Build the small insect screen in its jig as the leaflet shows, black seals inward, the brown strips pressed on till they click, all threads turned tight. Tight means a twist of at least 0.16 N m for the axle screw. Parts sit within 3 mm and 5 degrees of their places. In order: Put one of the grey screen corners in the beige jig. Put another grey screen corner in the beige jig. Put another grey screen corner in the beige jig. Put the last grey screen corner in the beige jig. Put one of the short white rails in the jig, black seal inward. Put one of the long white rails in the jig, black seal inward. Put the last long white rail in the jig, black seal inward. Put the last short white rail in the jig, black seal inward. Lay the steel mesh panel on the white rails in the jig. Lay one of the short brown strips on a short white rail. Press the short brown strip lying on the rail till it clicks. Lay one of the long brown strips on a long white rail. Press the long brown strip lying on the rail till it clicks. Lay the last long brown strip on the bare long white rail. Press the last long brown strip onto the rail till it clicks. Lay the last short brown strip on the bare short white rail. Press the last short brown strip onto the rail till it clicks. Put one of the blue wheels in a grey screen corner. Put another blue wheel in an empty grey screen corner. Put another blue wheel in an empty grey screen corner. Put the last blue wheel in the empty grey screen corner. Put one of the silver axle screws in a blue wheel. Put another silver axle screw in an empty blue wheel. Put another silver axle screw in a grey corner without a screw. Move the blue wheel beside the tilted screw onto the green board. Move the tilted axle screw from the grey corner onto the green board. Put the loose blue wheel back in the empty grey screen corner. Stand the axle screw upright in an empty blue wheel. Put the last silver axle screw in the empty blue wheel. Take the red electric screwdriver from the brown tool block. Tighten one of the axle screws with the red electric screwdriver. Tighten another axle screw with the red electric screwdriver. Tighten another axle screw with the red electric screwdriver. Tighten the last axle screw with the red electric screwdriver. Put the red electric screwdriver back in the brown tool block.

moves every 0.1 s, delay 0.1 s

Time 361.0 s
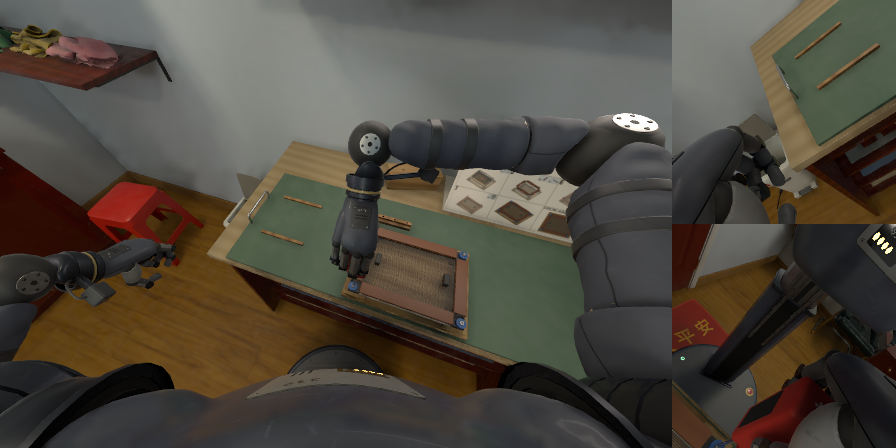C555 R513605301496600500486499401034t523522624i519572626m503571625r488560619l472567609e591549312 L400625302501600500471500404008t517470607i518437608m506456574r490460566l479461559e383594202 E500555

hold
Rt495539485
hold
R501494501500502500500
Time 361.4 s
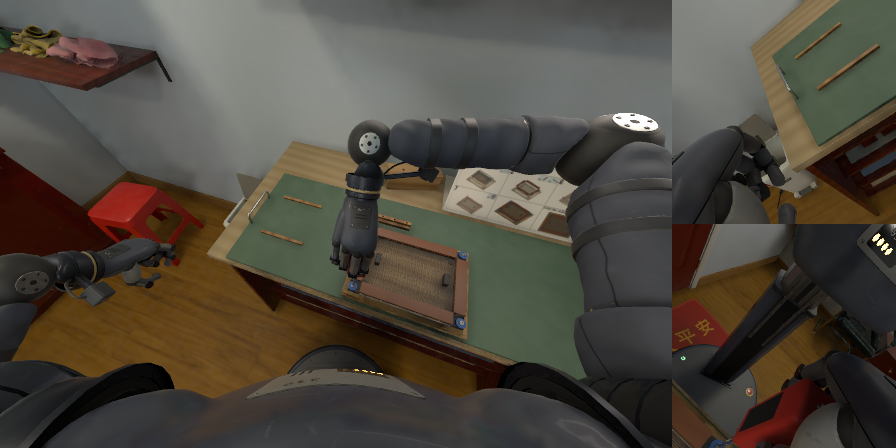C555 R513605301496600500486499401035t519521625i520571625m504571625r488561620l472567609e590549312 L400625302500600500471500404008t517470607i518437608m506456574r490460566l479461559e383594202 E500555

R502484502500508500500
R504478507500514500500t497540484i500476492
R507480513500517500500
R510485517500518500500
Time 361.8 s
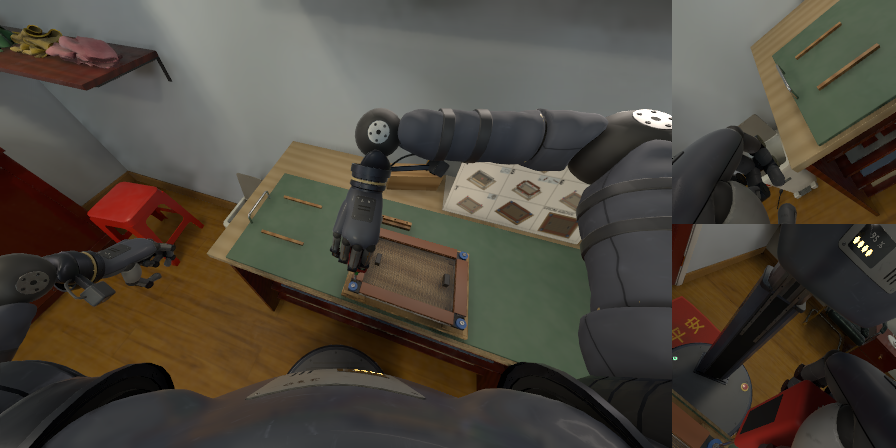C555 R514600302496600500475499403035t517521625i520571625m504572625r488561620l472567609e594546310 L400625302501600500471500404008t517470607i518437608m506456574r490460566l479461559e383594202 E500555

R511490520500518500500e518493489
R511494522500518500500e515493490
R511497522500518500500
R511498523500518500500
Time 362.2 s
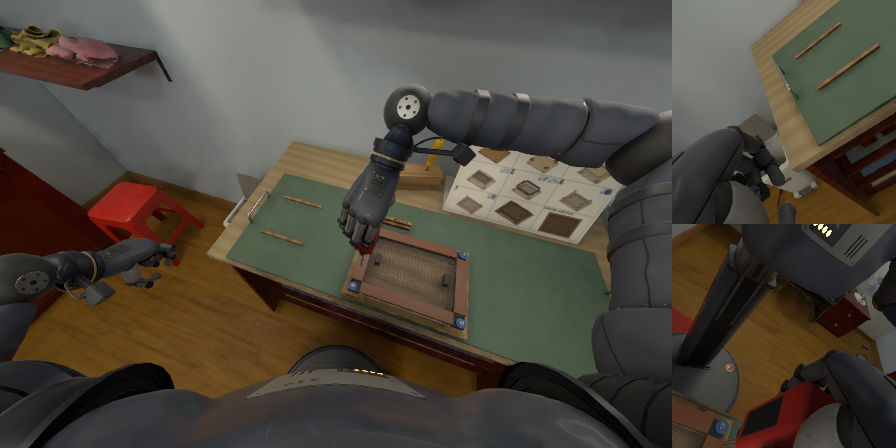C555 R519595312497600501446499416036t514520624i521570625m504572625r488562620l472567609e603544304 L400625302501600500471500404008t517470607i518437608m506456574r490460566l479461559e383594202 E500555

R512498523500518500500
R512499522501519500500
R512499522501518500500
R512499522500518500500e509496492
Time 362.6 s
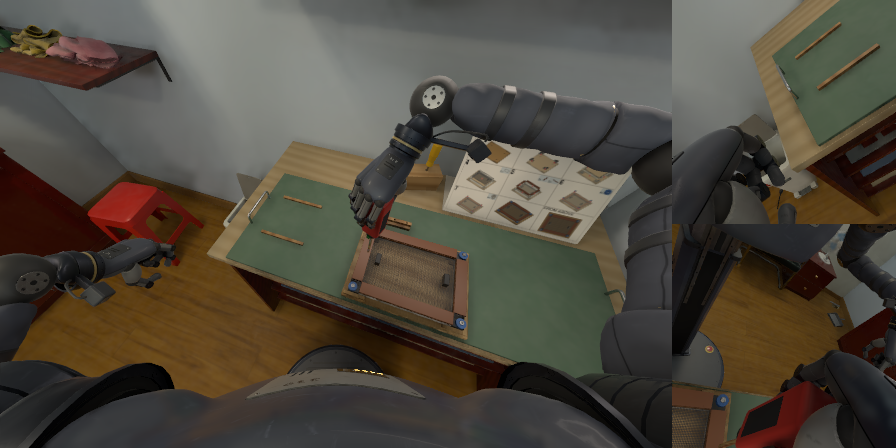C555 R523595321497600502427499432036t514520624i521570625m504572625r488562620l472567609e608544301 L400625302501600500471500404008t517470607i518437608m506456574r490460566l479461559e383594202 E500555

R511499522500518500500
R511498522500518500500
R512498523500518500500
R512499522501518500500
